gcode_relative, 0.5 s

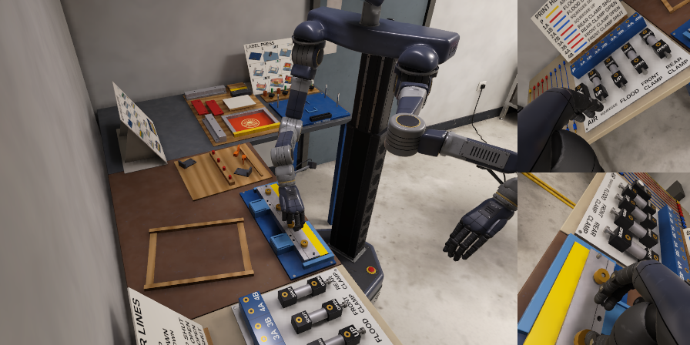R 480 71 82, 0 -1 -100, 52 85 0, 33, tips 15 23 124, 23 71 126, 7 70 126, -10 40 66, -22 39 60. L 401 560 273, 0 0 -100, -92 38 0, 96, tips 15 12 123, 21 -106 124, 4 -106 125, -13 -107 122, -28 -104 102. Base. Camera 1257 632 1014, -58 -55 -60, -68 73 -1

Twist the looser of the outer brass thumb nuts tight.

T1 G91 G1 X27.3 Y61.9 Z-5.3 A0.1 B0.2 C18.4 S32.3
